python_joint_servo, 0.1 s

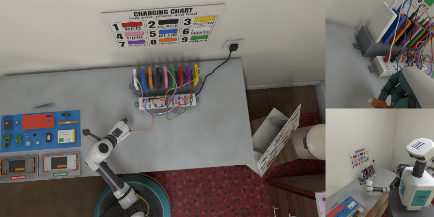R joints 4 8 95 -34 -86 80, 417 -389 880, 10 -11 -99, 17 -98 13, 1, tips 18 35 106, 19 57 107, 6 45 63, -10 42 56, -22 42 51. Torso joints 430. Base. Camera 193 -476 2091, 13 -10 -99, -65 -76 -1
arm.servo_j([0.066, 0.145, 1.663, -0.596, -1.502, 1.399])
arm.gripper.move(0.001)
arm.move_thumb(0.018, 0.035, 0.106)
arm.move_index(0.019, 0.057, 0.107)
arm.move_middle(0.006, 0.045, 0.063)
arm.move_ring(-0.010, 0.042, 0.056)
arm.move_little(-0.022, 0.042, 0.051)
torso.move(0.430)
base.move(0.000, 0.000, 0.000)

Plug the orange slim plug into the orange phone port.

arm.servo_j([0.103, 0.182, 1.706, -0.714, -1.564, 1.120])
arm.gripper.move(0.000)
arm.move_thumb(0.019, 0.046, 0.100)
arm.move_index(0.021, 0.046, 0.101)
arm.move_middle(0.006, 0.044, 0.063)
arm.move_ring(-0.011, 0.042, 0.056)
arm.move_little(-0.021, 0.041, 0.052)
